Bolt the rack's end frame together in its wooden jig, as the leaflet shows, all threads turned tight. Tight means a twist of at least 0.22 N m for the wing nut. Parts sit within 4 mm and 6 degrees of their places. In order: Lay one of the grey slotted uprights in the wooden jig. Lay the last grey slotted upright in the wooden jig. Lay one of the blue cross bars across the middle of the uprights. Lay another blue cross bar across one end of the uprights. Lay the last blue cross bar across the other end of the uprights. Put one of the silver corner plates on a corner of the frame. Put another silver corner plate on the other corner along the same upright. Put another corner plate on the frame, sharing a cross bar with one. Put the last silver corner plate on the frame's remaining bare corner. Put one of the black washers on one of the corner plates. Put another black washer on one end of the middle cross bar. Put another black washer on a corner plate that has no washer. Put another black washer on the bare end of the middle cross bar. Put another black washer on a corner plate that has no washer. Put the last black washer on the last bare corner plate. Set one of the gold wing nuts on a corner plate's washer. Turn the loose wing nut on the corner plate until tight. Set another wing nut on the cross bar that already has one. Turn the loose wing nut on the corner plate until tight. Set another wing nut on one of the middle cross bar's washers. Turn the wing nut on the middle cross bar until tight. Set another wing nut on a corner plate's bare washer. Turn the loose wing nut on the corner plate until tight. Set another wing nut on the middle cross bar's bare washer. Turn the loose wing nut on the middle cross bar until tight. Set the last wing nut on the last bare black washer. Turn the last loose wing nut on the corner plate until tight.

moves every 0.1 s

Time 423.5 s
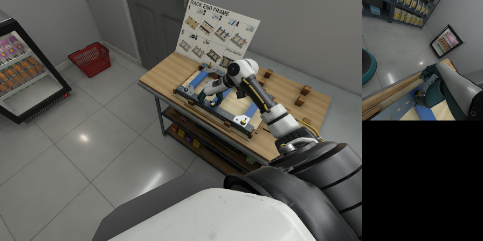C558 R532653369500600500400500510047t513514625i524576625m506576625r490540566l479539559e581608294 E474557

R492499495t505504500
R500498499500500500500t506506500
hold
Rt507508499
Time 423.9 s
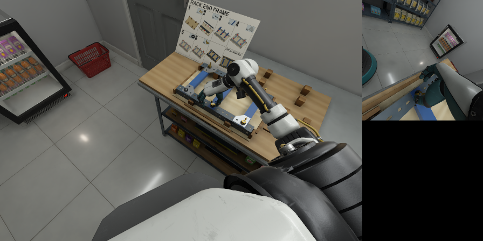C558 R533653369500600500400500510045t516516625i524576625m506576625r490540566l479539559e581608294 E474557

R498499498
Rt504506499
hold
Rt504504499i499502500m500502499
R498498498500499501500m500502500
R499498499499497501500m500501500
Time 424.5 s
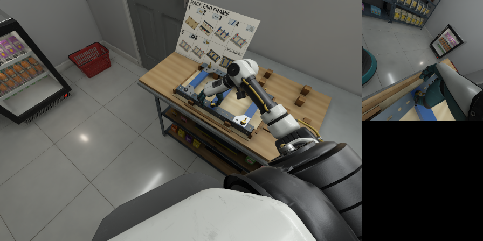C558 R533653369500600500400500509046t516516624i523578625m506578625r490540566l479539559e581608294 E474557

R501498500499496501500t503503500
R501498501500495500500
hold
Rt501501500
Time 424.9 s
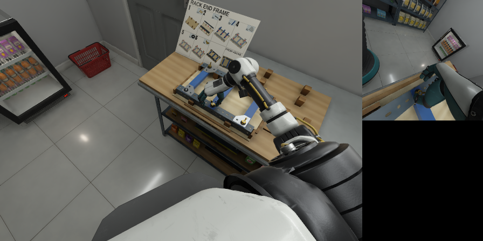C558 R533653370500600500400500503045t518518624i523578625m506578625r490540566l479539559e580608296 E474557

Rt500501500
Rt499500500
Rt498499500
hold
Rt498498500
R500497499
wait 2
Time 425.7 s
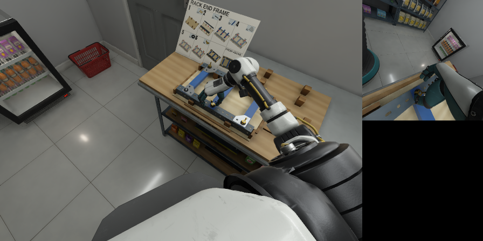C558 R534653370500600500400500504047t515516624i523578625m506578625r490540566l479539559e581608296 E474557

hold
R501499499t500510500i500490500m500489500
R503499499t500512500i500488500m500488500
R504499499t500511500i500489500m500488500
